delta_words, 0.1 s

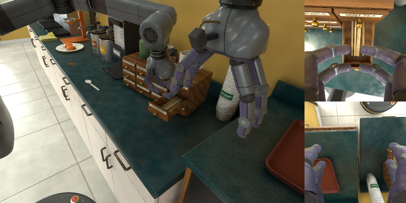R 133 207 300, 0 100 0, -60 0 80, 151, tips 22 -87 176, 22 87 176, -22 87 176, -22 -87 176. L 67 377 600, 19 96 21, 75 -1 -66, 19, tips 22 19 156, 22 -19 156, -22 -18 156, -22 18 156. Camera 531, 2 58 82, 100 -4 0

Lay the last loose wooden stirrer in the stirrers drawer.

R right 0 tipaway 0 L left 20 up 42 near 22 tipaway 0 open 1t500500500i500500500m500500500r500500500
